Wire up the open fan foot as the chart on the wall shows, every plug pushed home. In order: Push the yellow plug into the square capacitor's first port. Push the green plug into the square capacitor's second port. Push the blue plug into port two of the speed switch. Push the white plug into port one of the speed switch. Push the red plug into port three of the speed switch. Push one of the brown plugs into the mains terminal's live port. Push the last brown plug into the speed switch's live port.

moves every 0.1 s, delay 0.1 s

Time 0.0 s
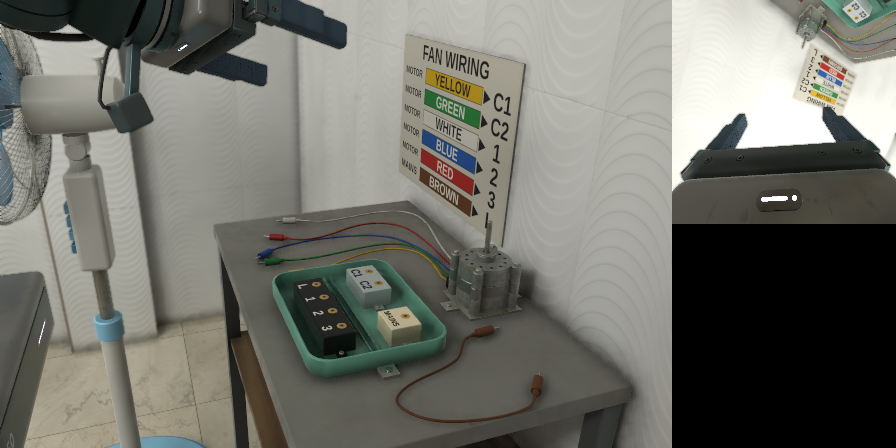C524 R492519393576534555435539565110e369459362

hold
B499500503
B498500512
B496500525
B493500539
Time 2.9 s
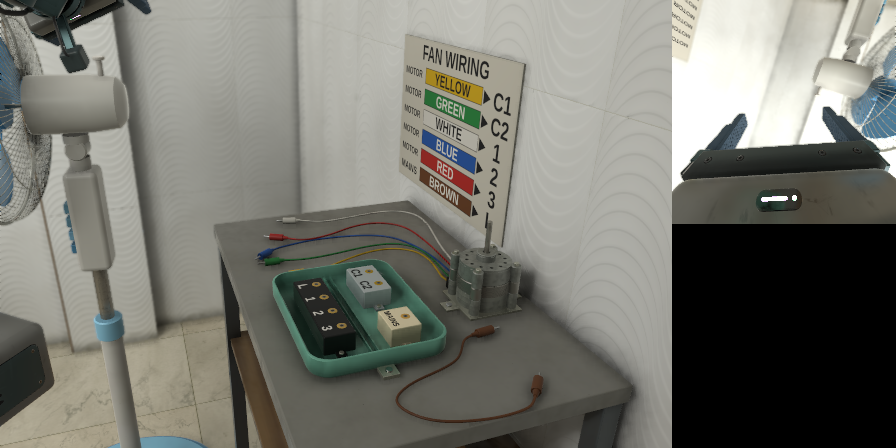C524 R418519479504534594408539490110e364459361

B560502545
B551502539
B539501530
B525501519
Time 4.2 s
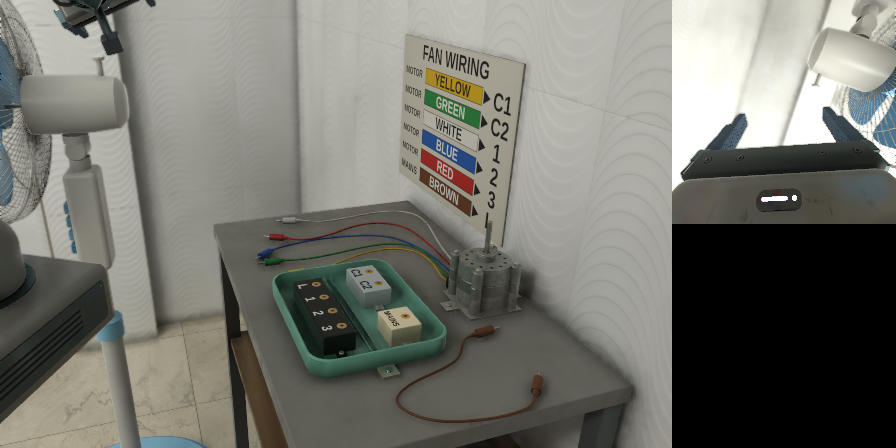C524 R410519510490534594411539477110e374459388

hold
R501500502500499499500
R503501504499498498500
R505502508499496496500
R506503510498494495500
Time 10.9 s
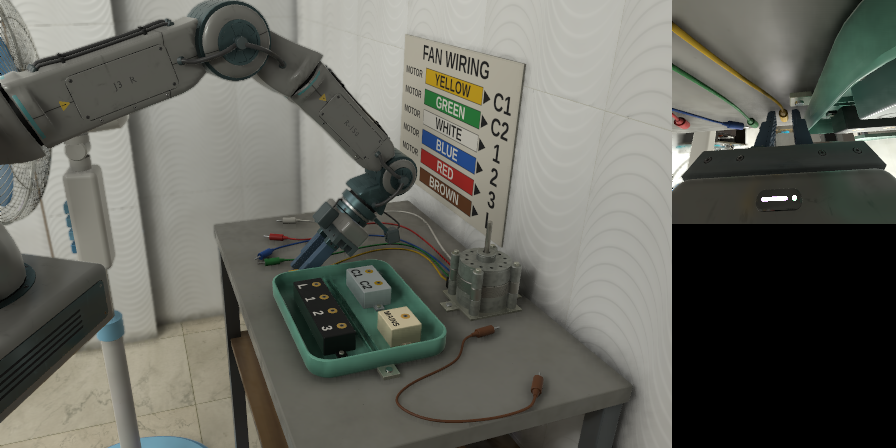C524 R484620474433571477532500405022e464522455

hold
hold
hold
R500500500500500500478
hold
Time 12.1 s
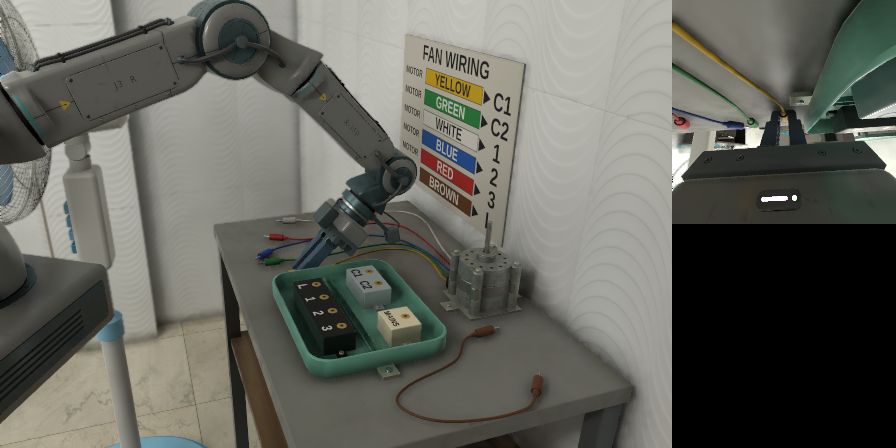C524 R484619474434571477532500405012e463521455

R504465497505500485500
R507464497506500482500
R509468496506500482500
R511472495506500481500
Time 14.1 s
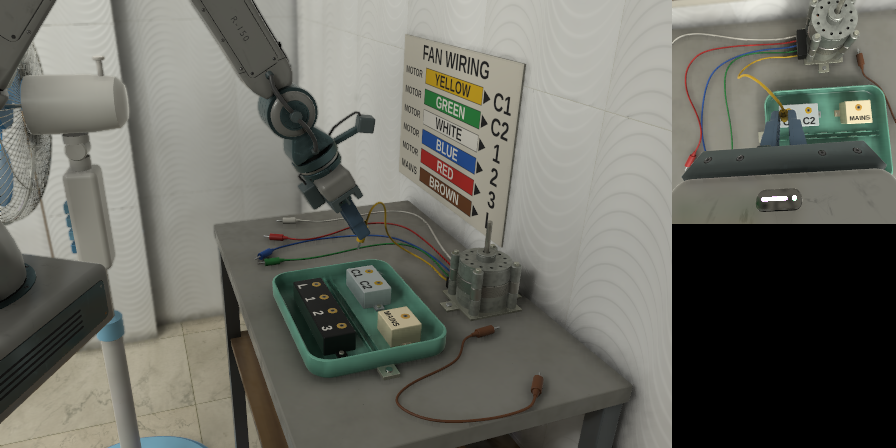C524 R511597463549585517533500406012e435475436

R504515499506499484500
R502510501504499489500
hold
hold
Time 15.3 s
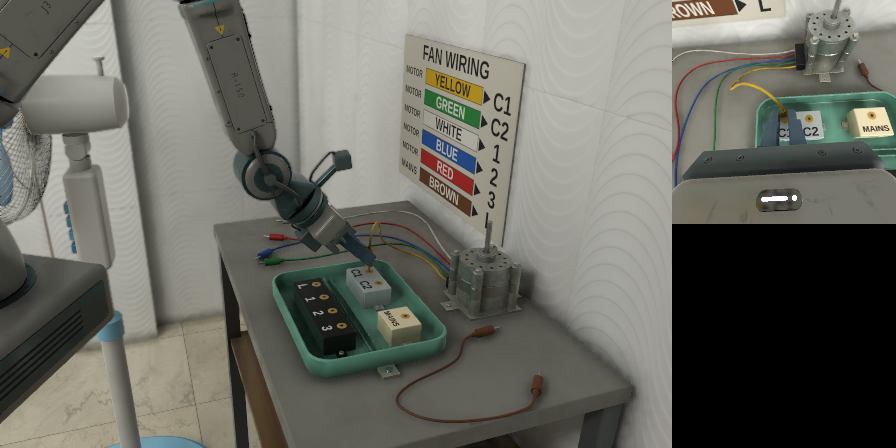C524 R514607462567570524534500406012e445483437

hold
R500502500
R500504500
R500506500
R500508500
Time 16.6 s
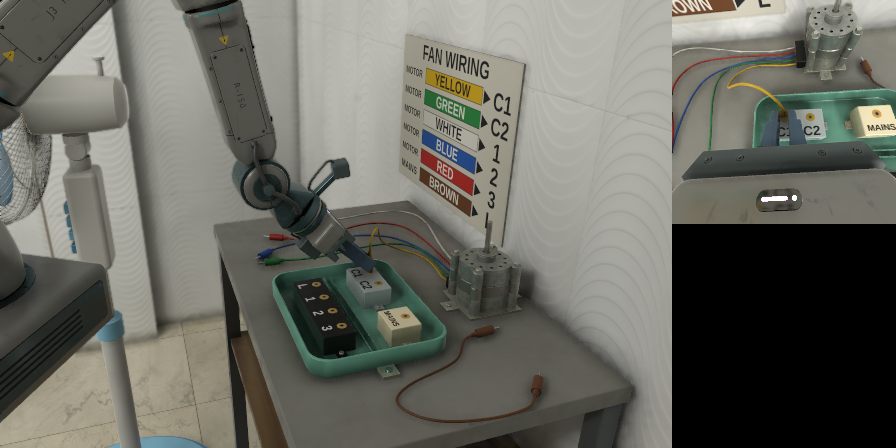C524 R514609462568569525534500406012e448485438

R500504500
R500500500
R500499500
hold
hold
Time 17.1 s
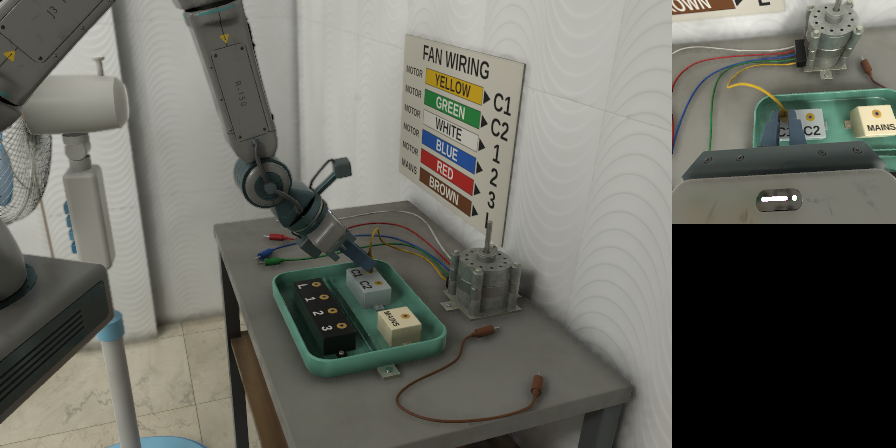C524 R514609462567570524534500406012e447485438

R499501500
R499502500500500500510
R499502500500500501509
R500501500
hold
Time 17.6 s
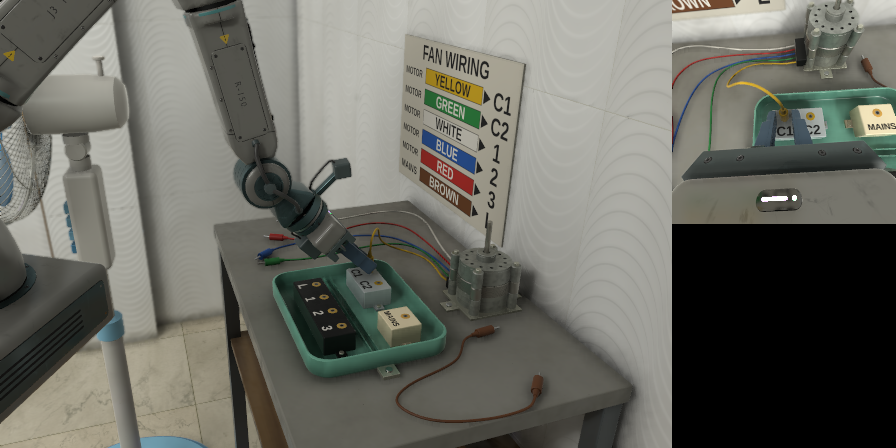C524 R514610462567571524534500406020e448485438

hold
hold
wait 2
R495491499499500501500
R491481498498501504500
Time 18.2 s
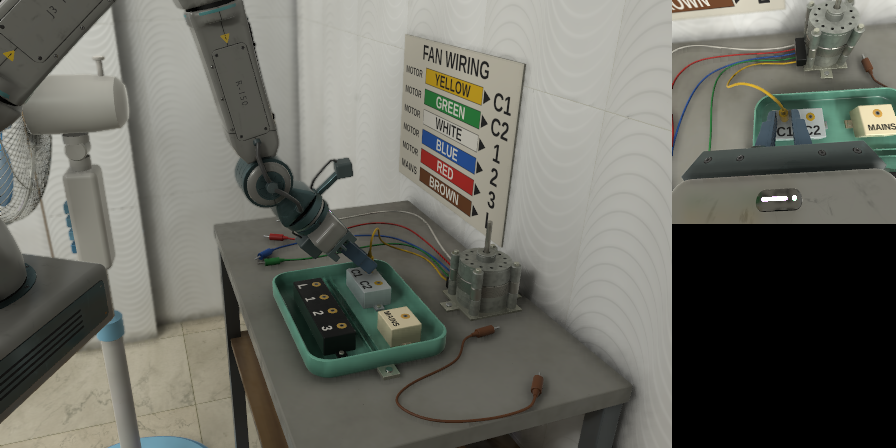C524 R514610462566571524534500406021e447485438

R487472500496501510500
R484471502495501516500
R482472505494500519500
R480475507494500520500
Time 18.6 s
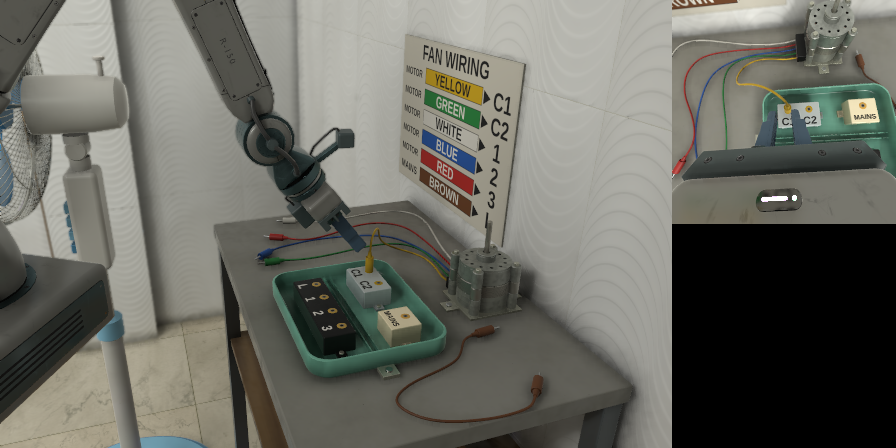C524 R508599462554582519533500406021e437476436

R479479510493501520500
R478483512493501521503
R477487513493501521500
R477490513493501520504
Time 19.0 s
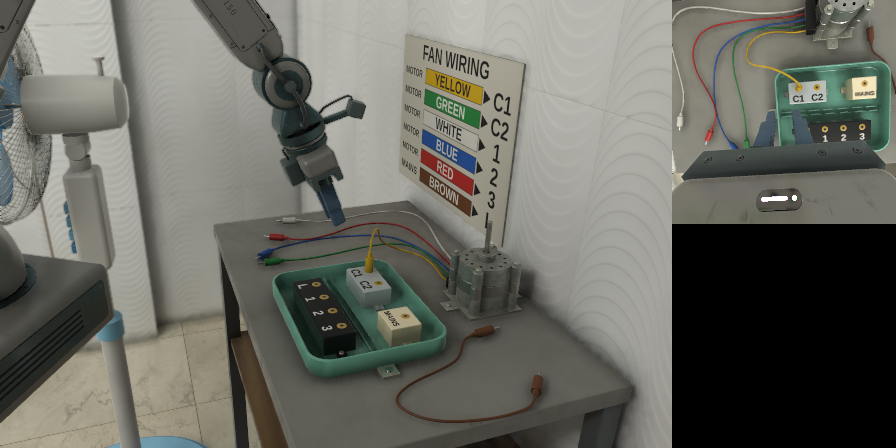C524 R499591467529595511532501405024e427470437

R476495515493501520500
R476499516493501520503
R476503516494501520500
R477507515494500520504
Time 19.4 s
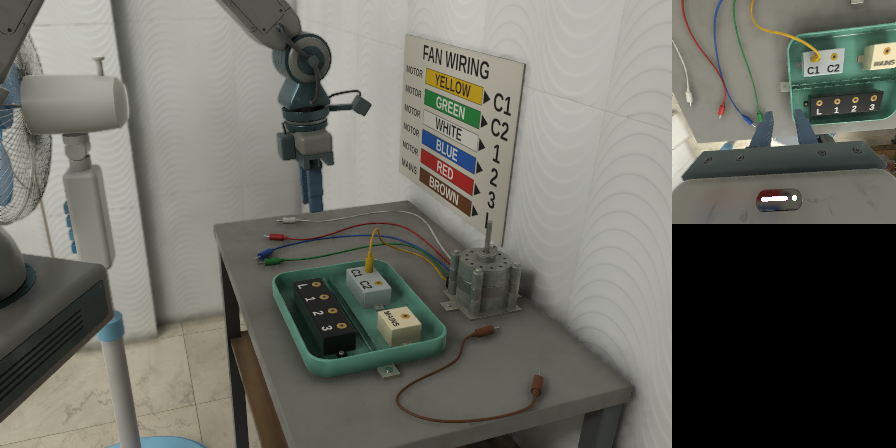C524 R490589473502600502530501405031e428472442

R477511515494500521500
R478514515494501521500
R479518514493501520500
R480522513493501520500
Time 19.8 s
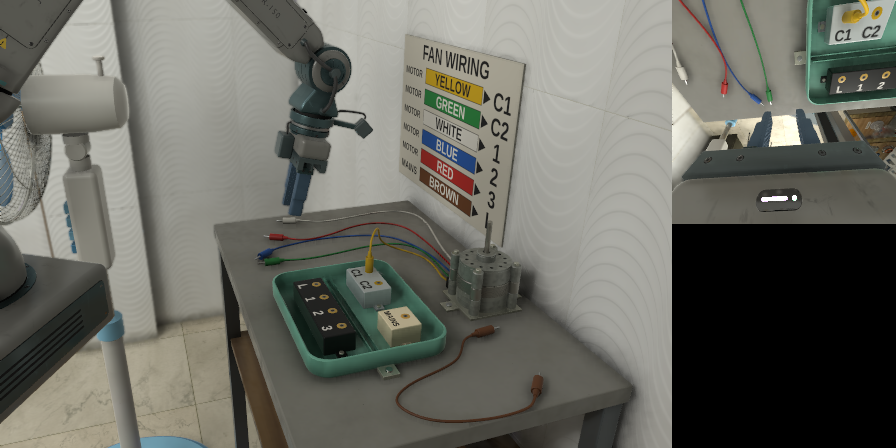C524 R481593479474596493529501404035e435480449

R483526512494501520500
R486529509494501520500
R489532507494500519500
R491534506494500519500
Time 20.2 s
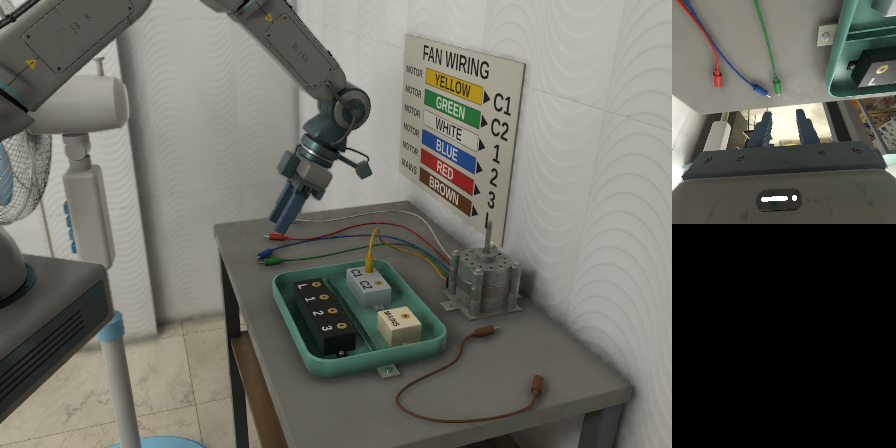C524 R474604483448584485528500404035e446495457

R495530504495501516500
R498524502497501512500
R499513500
R499505500499500502500
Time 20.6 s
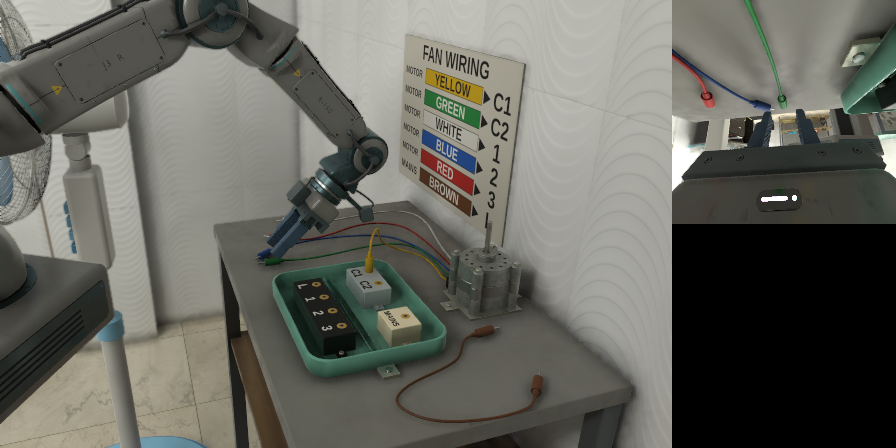C524 R472615485432571481528500404035e456513461

hold
R500500500500500500500
hold
R500502499500500500488
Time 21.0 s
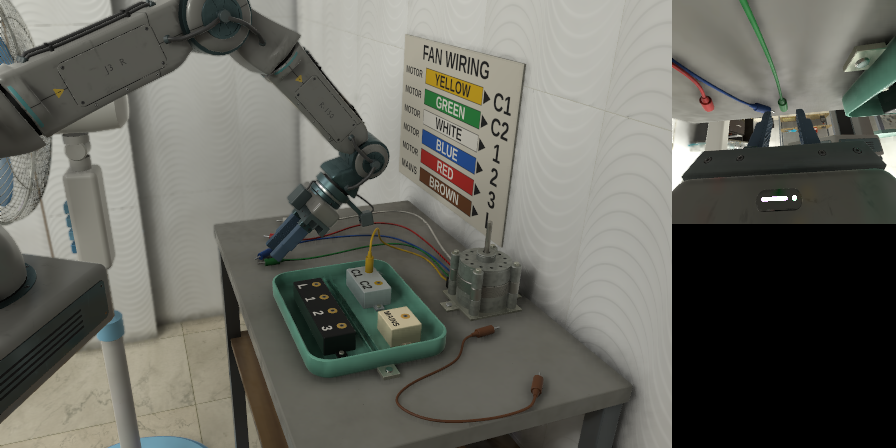C524 R472616485432571480528500404035e456515462

R500505500500499500500
R500508500
R499508501500499500500
R499507500500499500500
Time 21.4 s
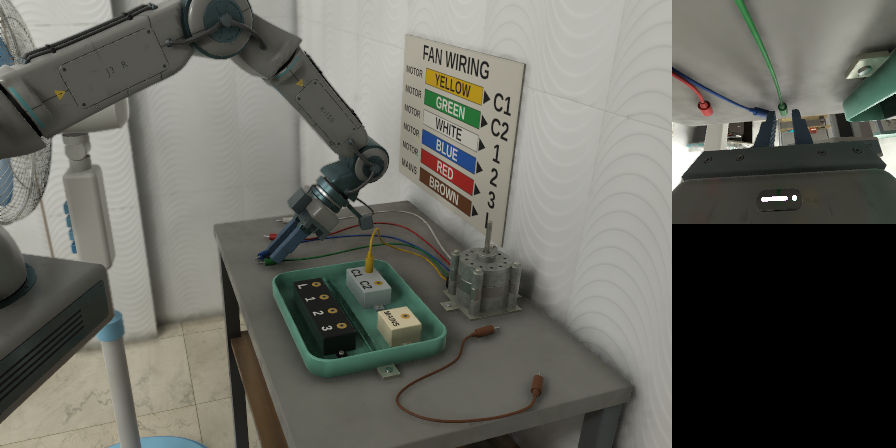C524 R472618485432571480529500404023e457517462

R500506500
R500505500
hold
hold
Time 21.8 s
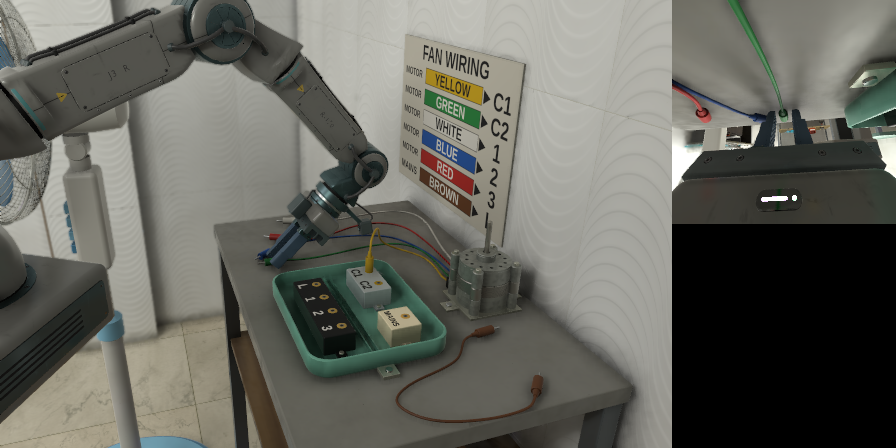C524 R472620485432570479529500404022e457519463

R500501500500500500478
hold
hold
hold
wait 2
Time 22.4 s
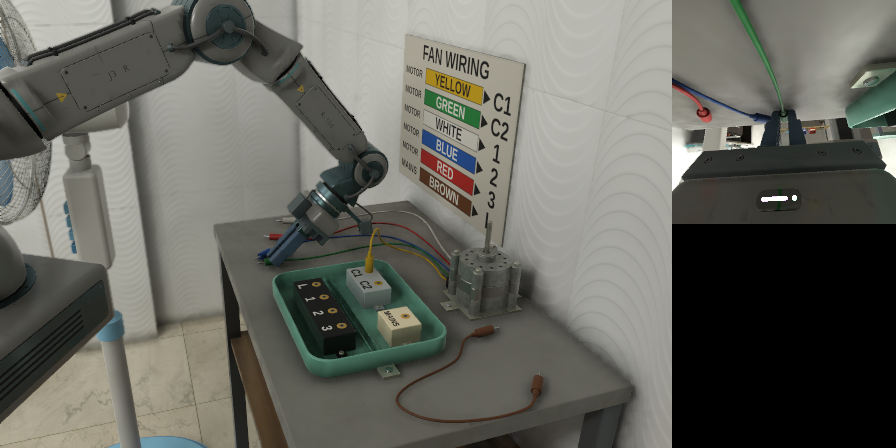C524 R472620485432570479529500404011e457519463

R501490499500500498500
R501479498501500496500
R504466497502501491500
R507460494503501487500
R513456490504501484500
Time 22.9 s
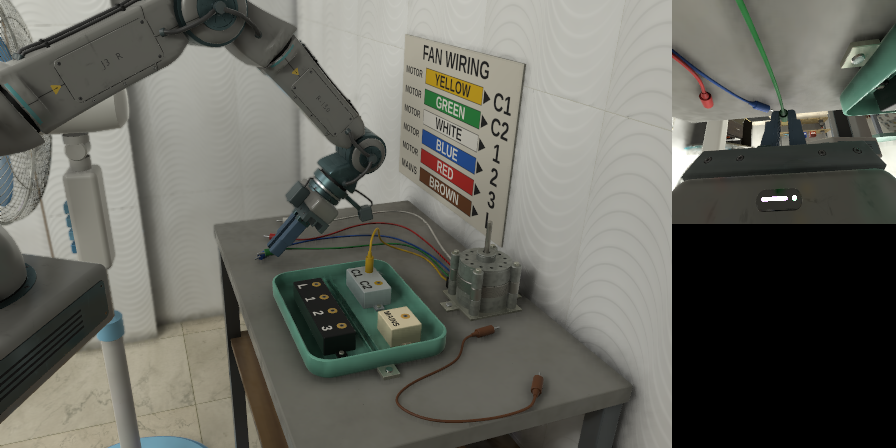C524 R473613484436575481529500404011e454511461

R517457486504501482500
R523461483504501481500
R526466481504501481500
R529471478504501481500
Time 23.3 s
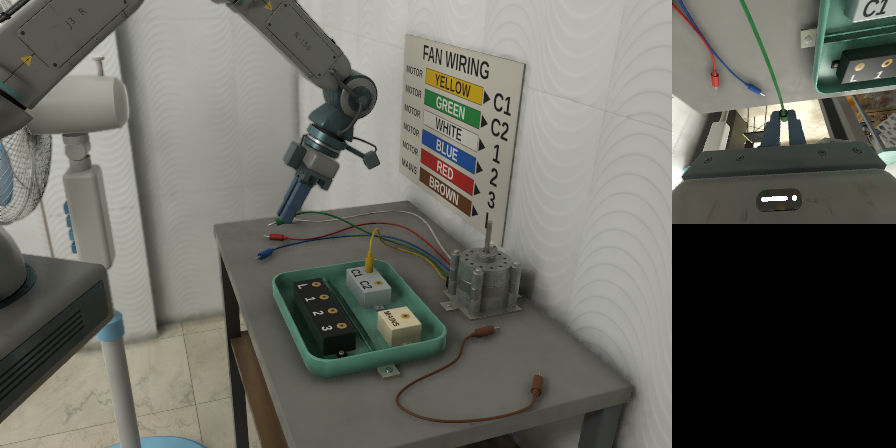C524 R479596479456589486527498404011e444490454

R531476477505501480500
R532481477505501480500
R532485477504501480500
R532489477504501481500
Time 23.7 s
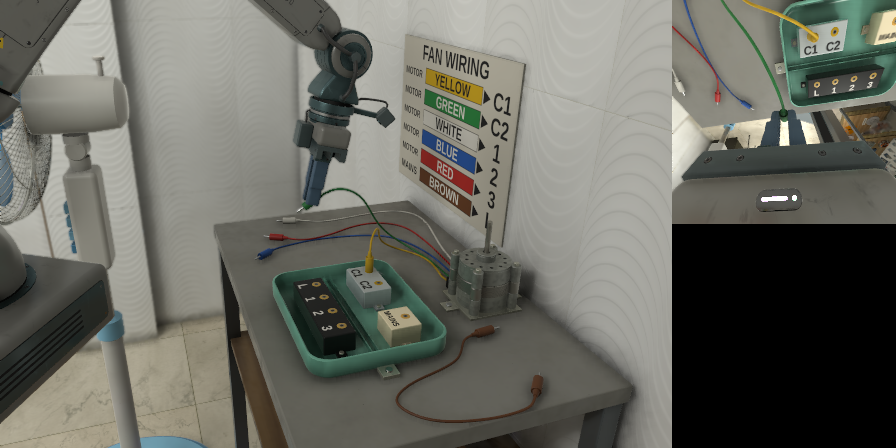C524 R492586470482598493525498403011e435479445

R530492478504501481500
R528497480505502480500
R526501482505501480500
R523505484505501480500
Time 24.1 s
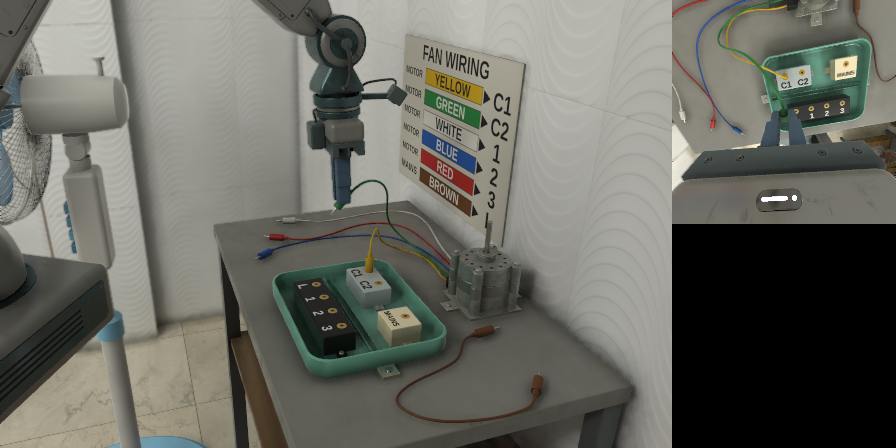C524 R504582461509600499522497403011e431473439

R521508485504501480500
R517512488504502480500
R514516491505501480500
R511521494505501481500
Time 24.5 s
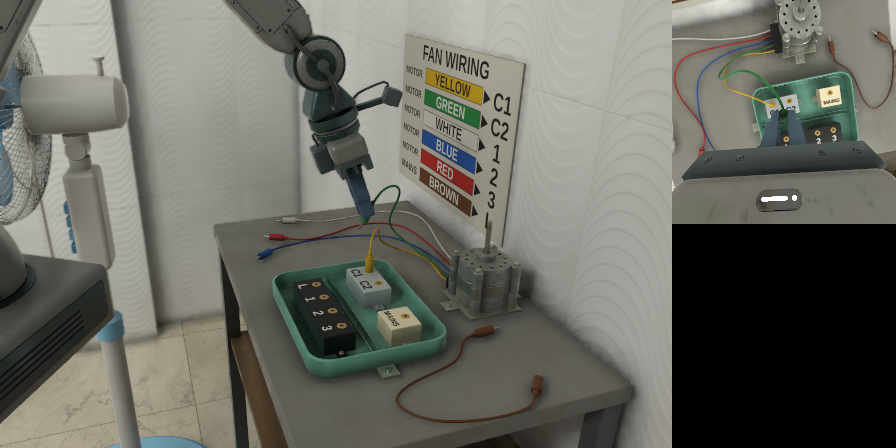C524 R513585455536593505520497402011e429471437

R509524495505501481500
R507528497505501480500
R504529499505501481500
R502527500503501486500
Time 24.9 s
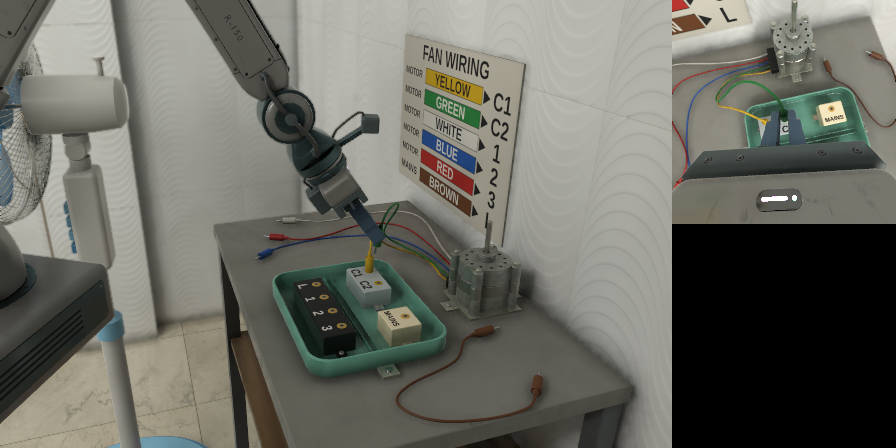C524 R517595453559580510518499402011e434475438

R501521500502501492500
R500512500
hold
hold
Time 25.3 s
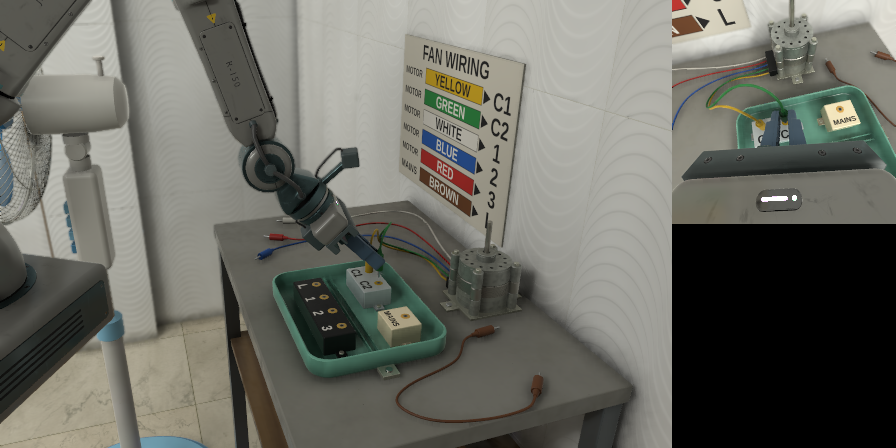C524 R517604453570571512517500401011e441481442

hold
R500501500
R500504500
R500506501e503505506
R500506501
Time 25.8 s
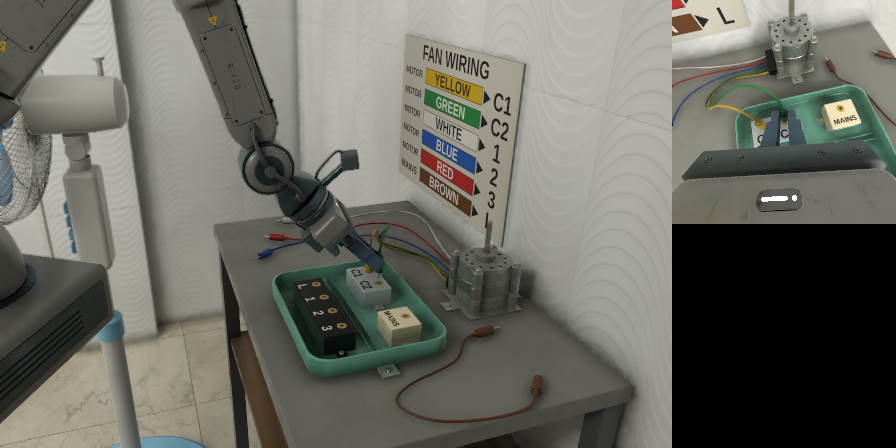C524 R517605453569571512517500401011e442482442

R500506500
R500506499
R500507500
R500507500500500500500
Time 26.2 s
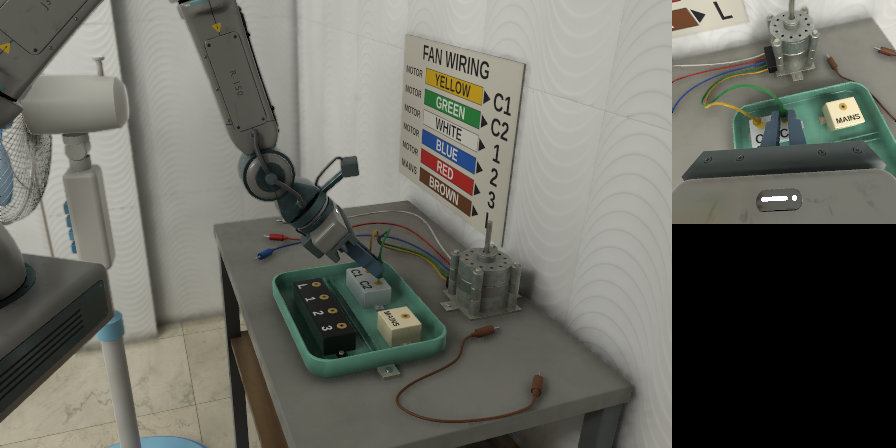C524 R517607453570571512517500401011e443484444

R500508501
R500508500
R500510501
R500511501
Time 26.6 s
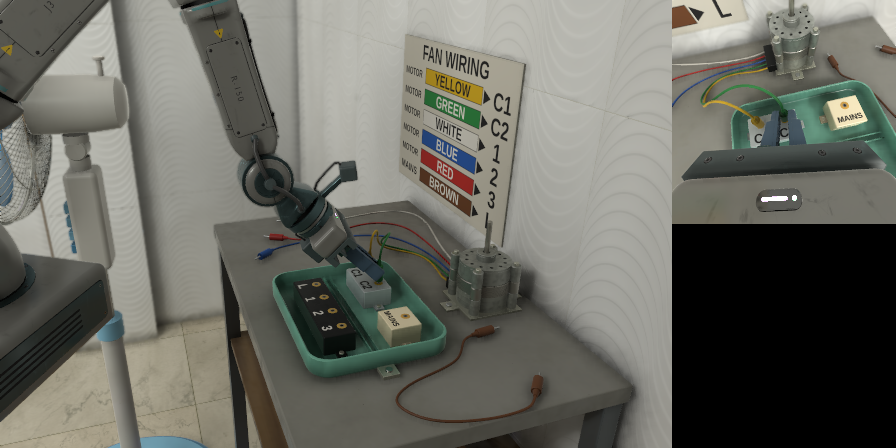C524 R517608453571570512517500401011e444485445

R500511501
R500509500
hold
hold
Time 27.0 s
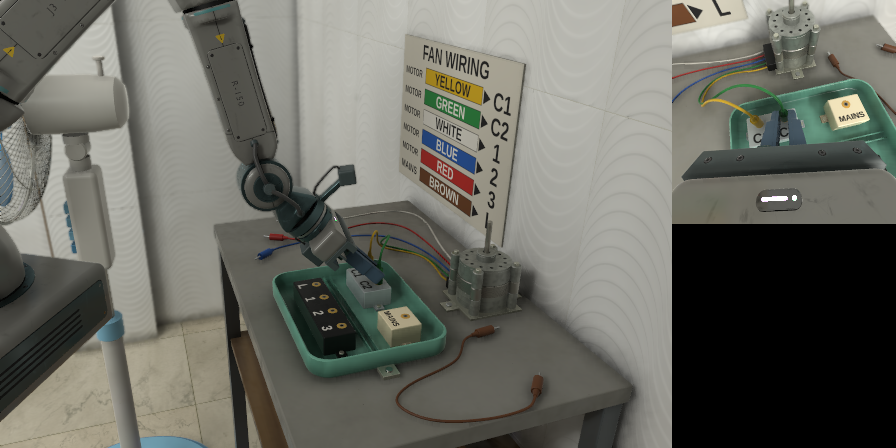C524 R517609453571569512517500401011e445486445

R500504500
R500499500
R499498500
hold
hold
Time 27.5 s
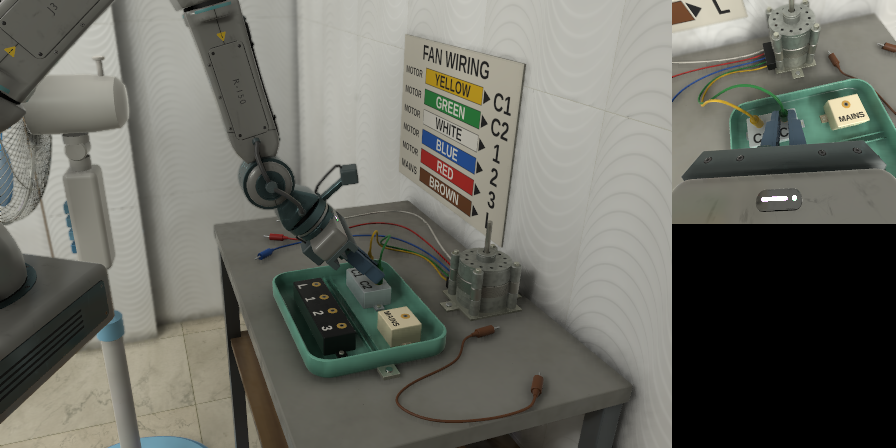C524 R517609453570571512517500401011e445486445

R499500500
R499502500500500500510
hold
R500501500
hold
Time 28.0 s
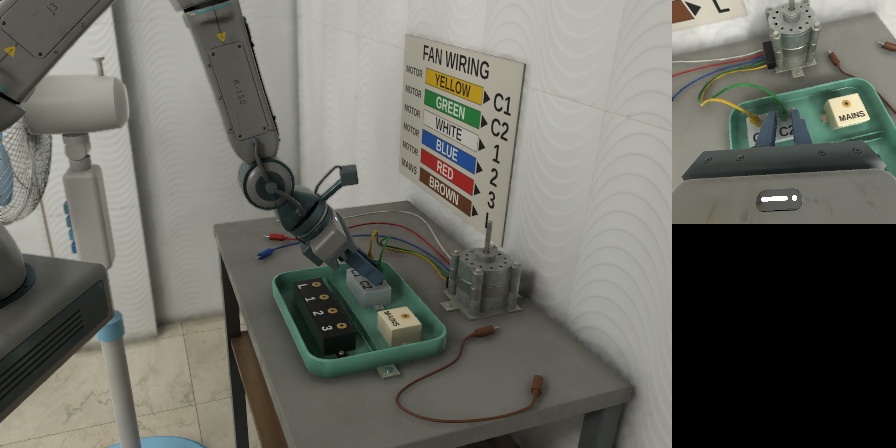C524 R517610453570571512517500401021e445486445

hold
hold
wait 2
R495491500499499501500
R490481501498498504500
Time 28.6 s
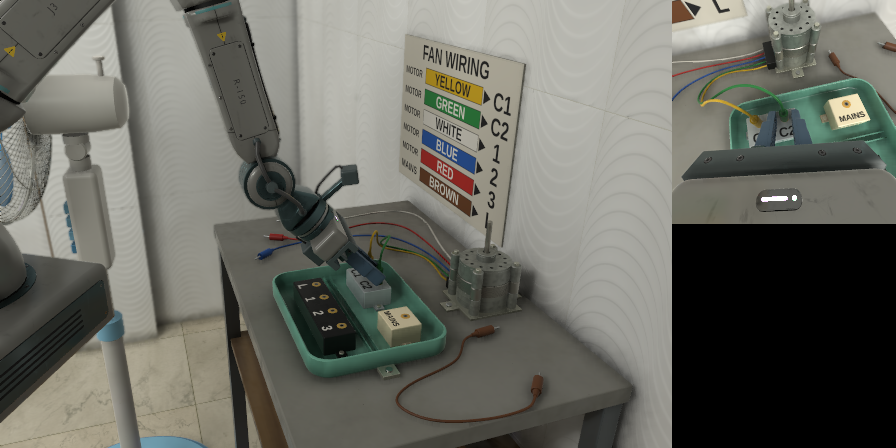C524 R517610453570571512517500401021e445486445

R486474503495496509500
R484473505491494513500
R482474509490493516500
R479475512490493517500
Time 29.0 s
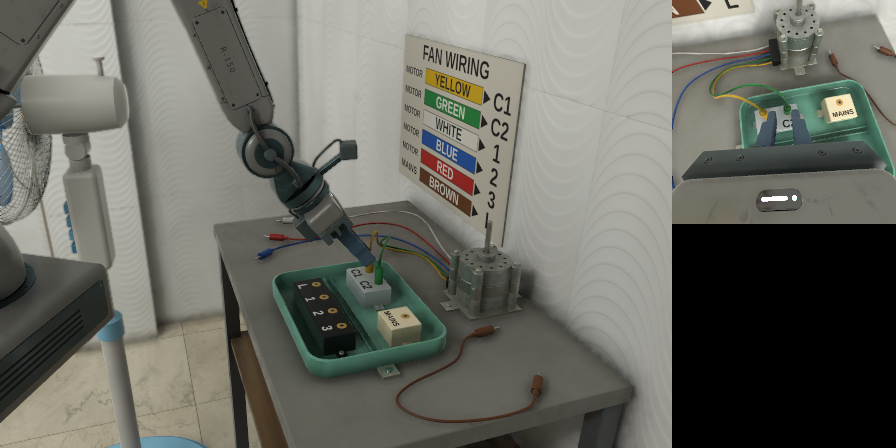C524 R512601453561579510522495403021e435477442

R478479514489493517500
R477483517489493516500
R477487520489493516500
R476489521490493517504
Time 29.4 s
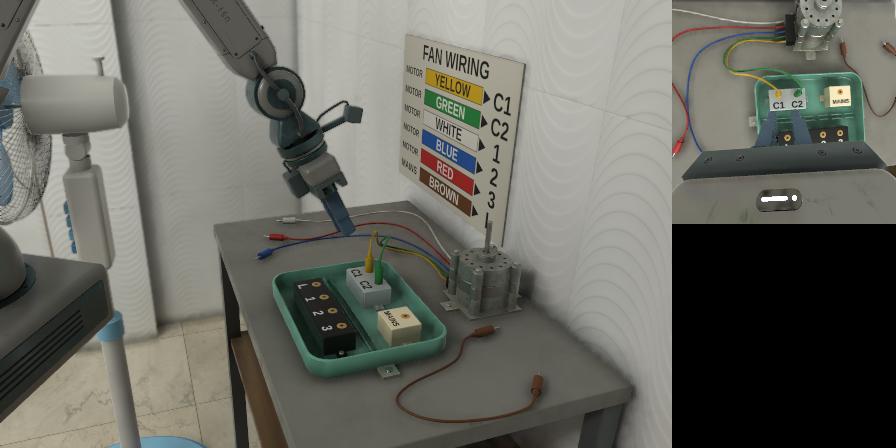C524 R503592459541591503534488407021e424471445

R475493522490493517500
R474496523490493517504
R474500524489493517500
R475502524489493517503
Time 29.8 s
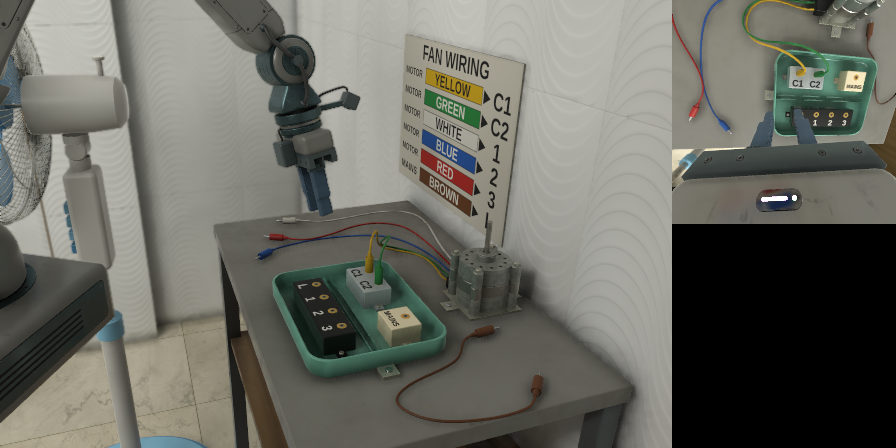C524 R493589468519598493546484413029e421472449

R475506525490492517500
R475509524490492516503
R476512523490493516500
R477515522490493517500
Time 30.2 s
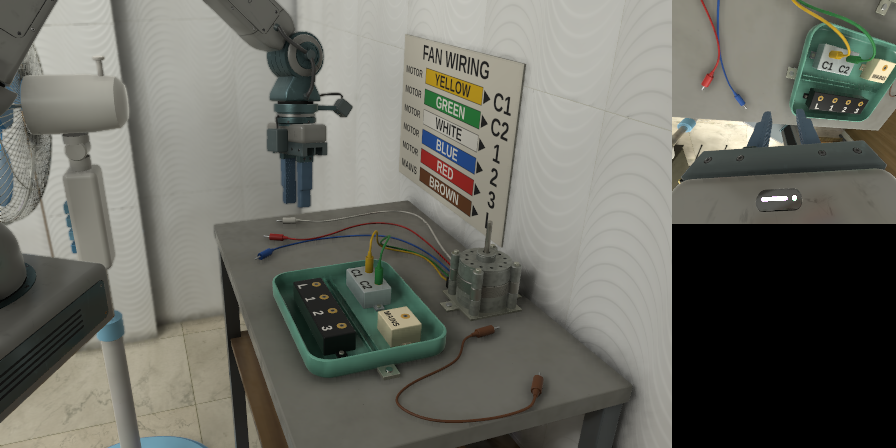C524 R483590478498598479559484421035e424478458

R478519521490493517500
R480522519490493517500
R482525517490493516500
R485527514490493516500
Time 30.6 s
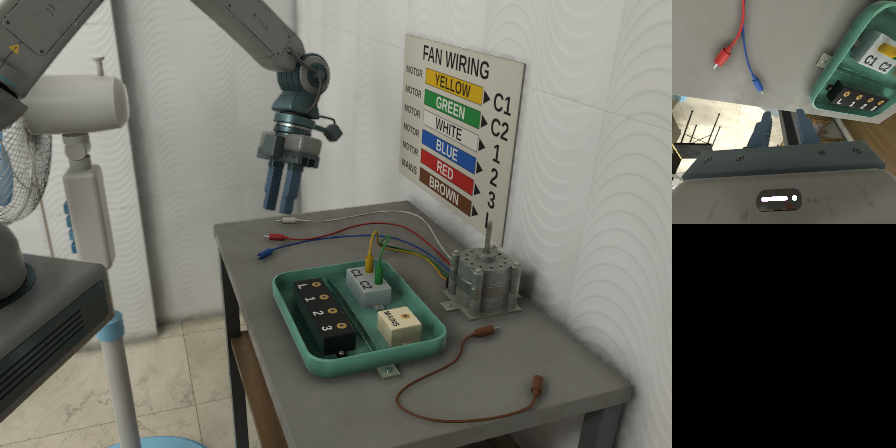C524 R474598487478591464570488429035e430490468

R488530511490493516500
R491531509490493516500
R495529505492494514500
R498523502494496510500
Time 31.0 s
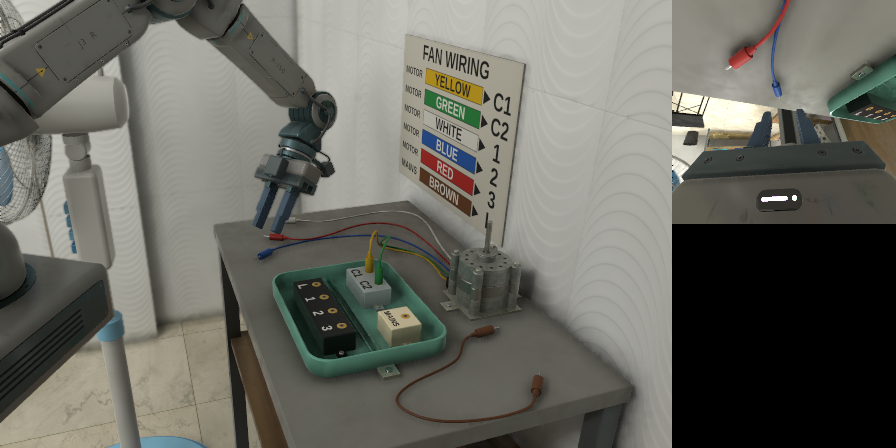C524 R469609492464578449578496438035e437509478

R500513500497498506500
R500505500499499502500
hold
hold
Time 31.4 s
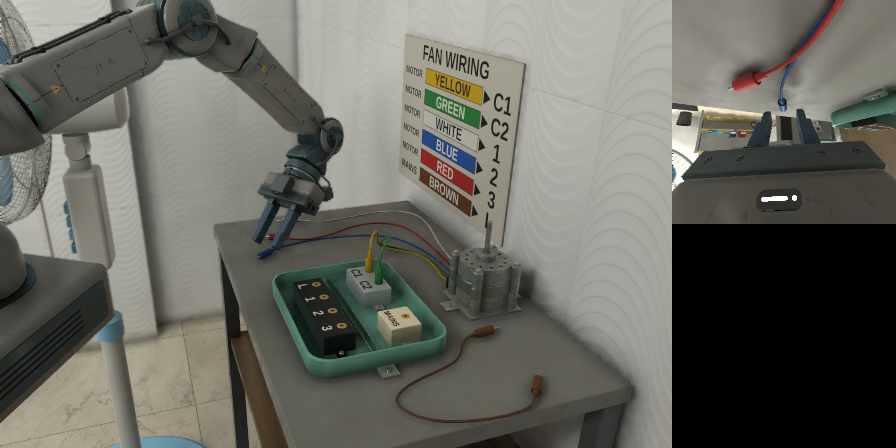C524 R468616492458571443581500441035e441520480

R499503500500500500488
R499506500
R499509500
R500509500
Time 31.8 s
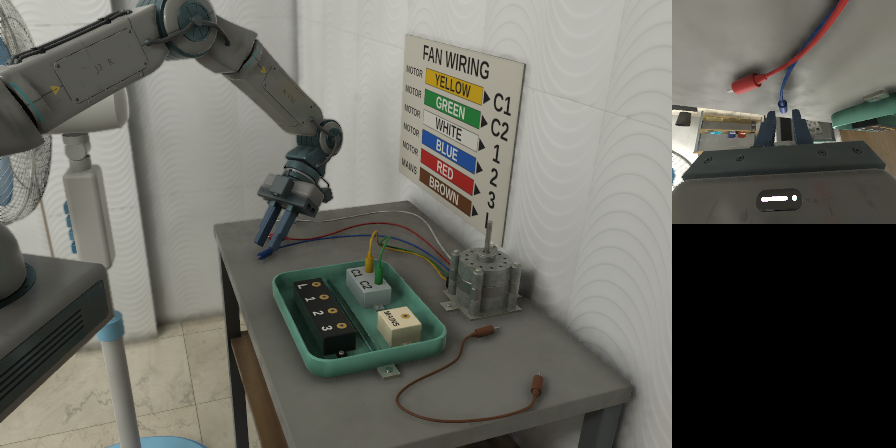C524 R468617492458571443581500441023e441520481

R500508500
R500505500
hold
hold
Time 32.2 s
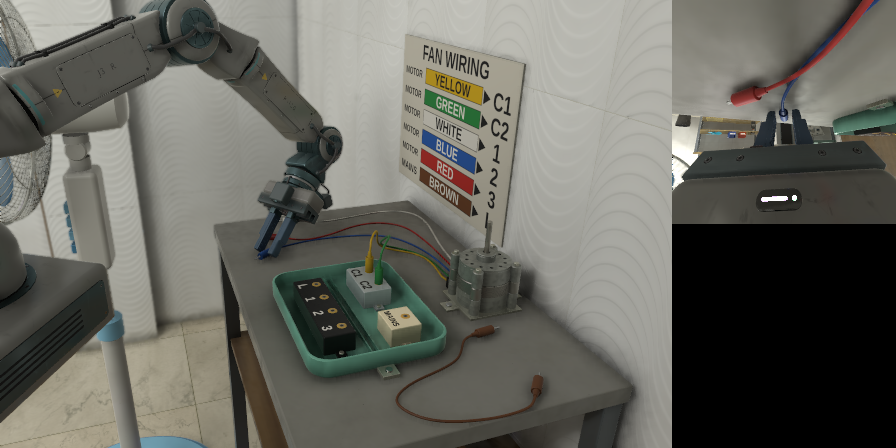C524 R468620492458571443581500441023e441522481

R500501500500500500477
hold
hold
hold
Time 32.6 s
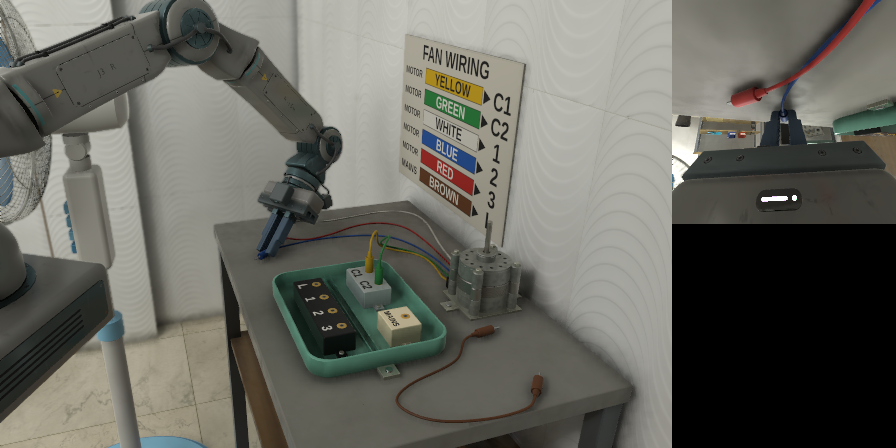C524 R468620492458571443581500441012e441523481

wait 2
R500490499501501498500
R501478498502502496500
R502465494504504492500
R504460489506506489500
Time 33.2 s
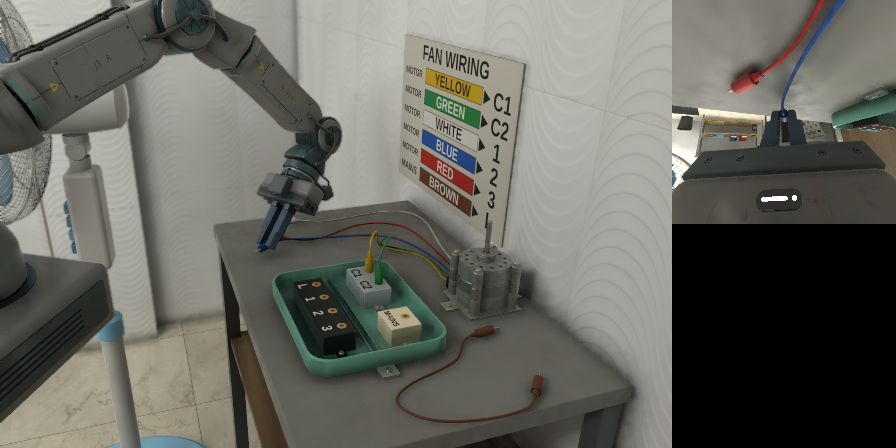C524 R468614492460573445580498440012e440518480

R508458482507507485500
R511460476508508484500
R514464471508508484500
R516468467508509484500
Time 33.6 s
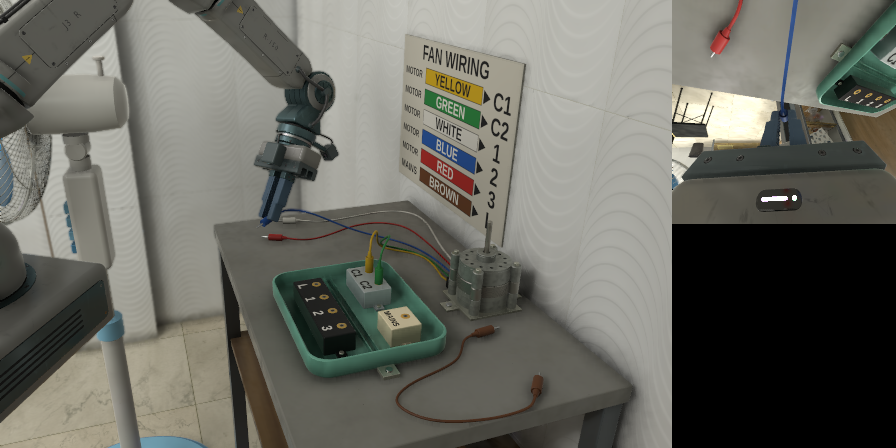C524 R472598484471586457572490431012e433496471

R518472464508509483500
R518476463508508483500
R519480462508508483500
R520484461508508484500
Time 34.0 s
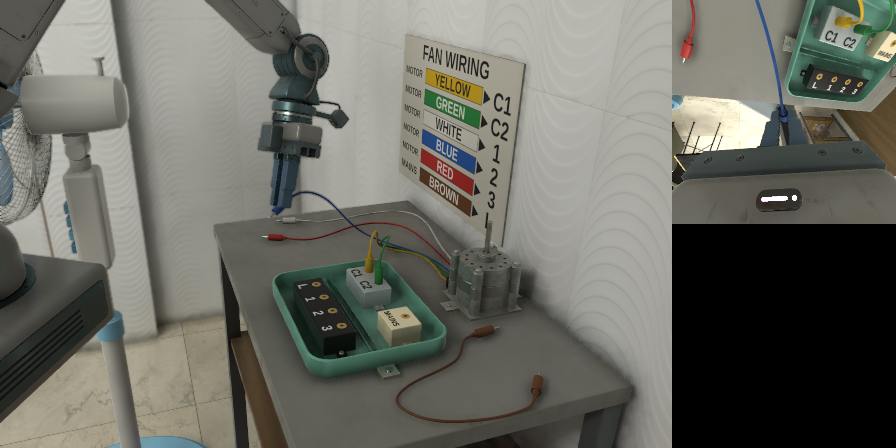C524 R479587470488595470560483422012e425479457

R520487461508509484500
R520490461508509483500
R519494463508508483500
R518497466508508483500
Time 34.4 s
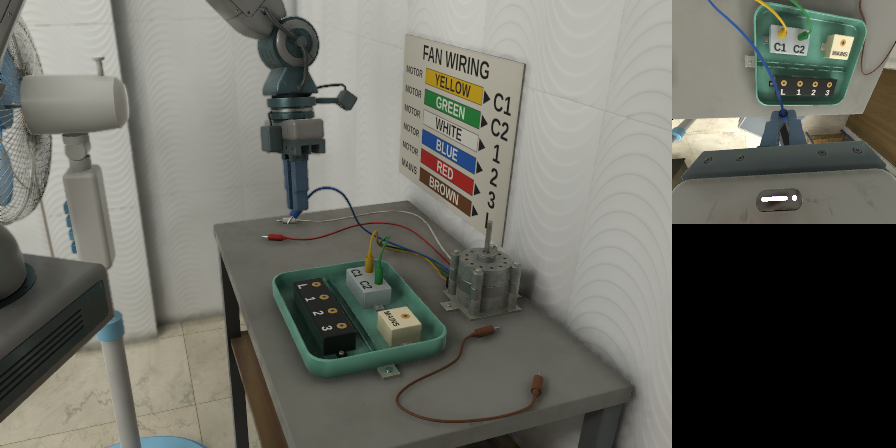C524 R487583454508598482545480413012e419469445

R517501469509508483500
R515503472509508483500
R513506475508508483500
R512509478508509484500
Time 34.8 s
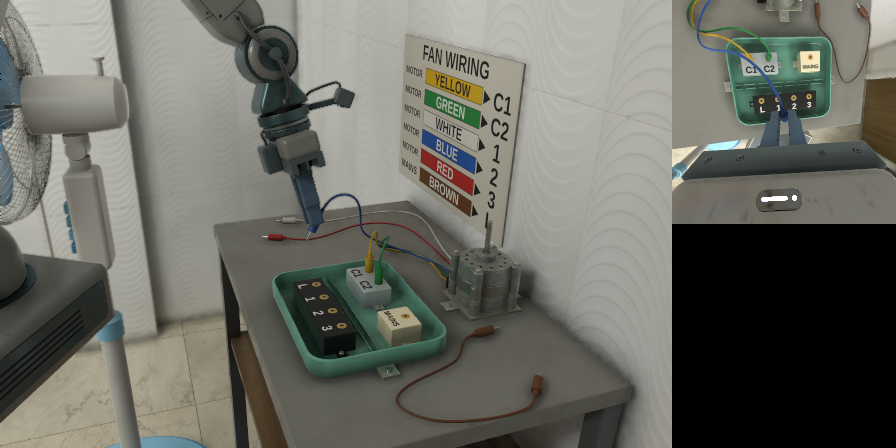C524 R494583441529595491530482406012e416465437

R510513483508509484500
R509516485509509483500
R507520489508508483500
R506523493508508483500
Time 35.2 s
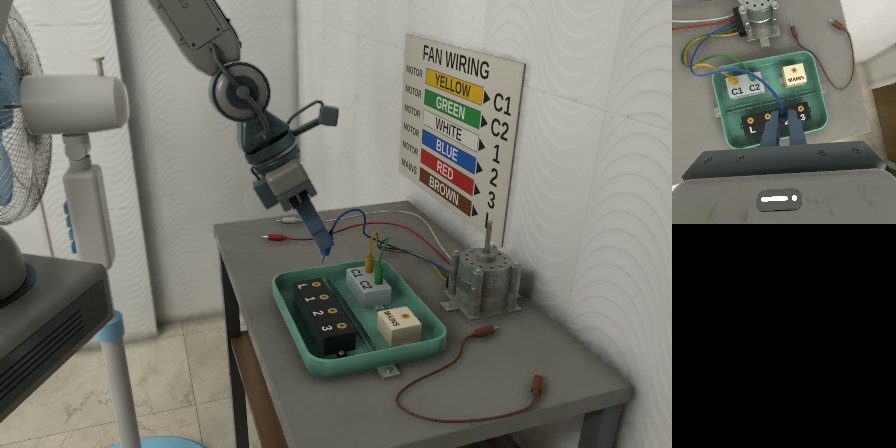C524 R498589434550587497514489402012e417465435

R504526497508508483500
R502527498508508484500
R501526499507506488500
R501522500504504492500
